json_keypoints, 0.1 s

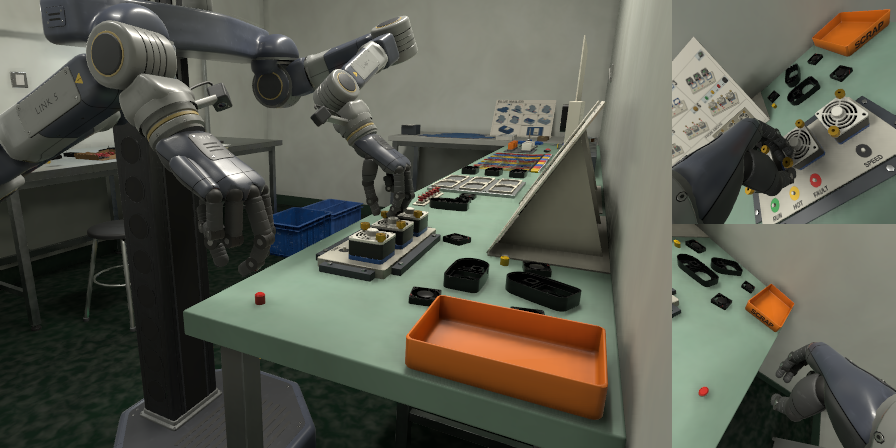R 452 -415 99, -1 0 -100, 100 0 -1, 24, tips 15 28 125, 24 66 126, 7 66 126, -10 40 66, -21 39 59. L 462 -5 70, 0 0 -100, -100 4 0, 17, tips 15 -31 124, 24 -63 125, 7 -63 125, -10 -40 66, -21 -39 59. Base. Camera 775 -791 267, -45 85 -26, 88 47 0
{"right": {"points": [452.8, -414.8, 219.4, 430.0, -414.7, 99.5, 473.7, -414.9, 99.2], "thumb": [14.7, 27.5, 124.6], "index": [23.8, 65.9, 125.7], "middle": [6.7, 66.4, 125.5], "ring": [-9.5, 39.8, 65.8], "little": [-20.9, 39.3, 59.3]}, "left": {"points": [461.4, -5.2, 190.0, 443.3, -4.8, 70.0, 479.8, -6.1, 70.0], "thumb": [15.1, -31.0, 124.1], "index": [23.7, -62.5, 125.2], "middle": [6.6, -62.7, 125.1], "ring": [-9.6, -40.1, 65.5], "little": [-21.4, -39.3, 59.3]}, "base": [0.0, 0.0, 0.000]}

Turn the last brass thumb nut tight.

{"right": {"points": [452.9, -415.1, 219.2, 430.1, -415.0, 99.3, 474.0, -415.1, 99.0], "thumb": [14.5, 27.2, 124.8], "index": [23.7, 65.9, 125.8], "ring": [-9.6, 39.9, 65.8], "little": [-21.0, 39.2, 59.0]}, "left": {"points": [462.1, -6.4, 189.8, 445.8, -14.3, 69.8, 478.9, 1.5, 69.8], "thumb": [15.3, -31.6, 124.2], "index": [23.6, -61.7, 125.1], "middle": [6.6, -62.4, 125.1], "little": [-21.2, -39.4, 59.2]}, "base": [-0.1, 0.1, 0.000]}
